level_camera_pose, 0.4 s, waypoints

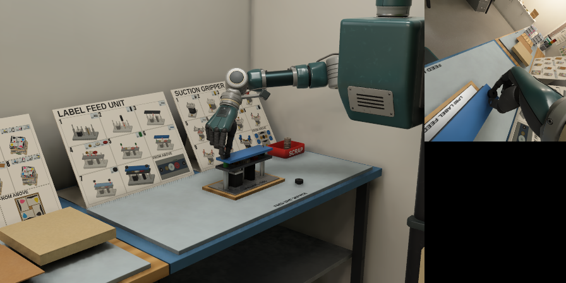R 37 464 1595, -1 100 0, -46 0 -89, 9, tips 13 29 124, 15 62 125, 6 44 68, -10 40 61, -21 40 55. Base. Camera 597, 0 26 97, 100 0 0
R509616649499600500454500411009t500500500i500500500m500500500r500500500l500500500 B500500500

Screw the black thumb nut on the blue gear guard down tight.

R510616649499600501406499465000t504515496i502485495m500500497r500501497l500501498
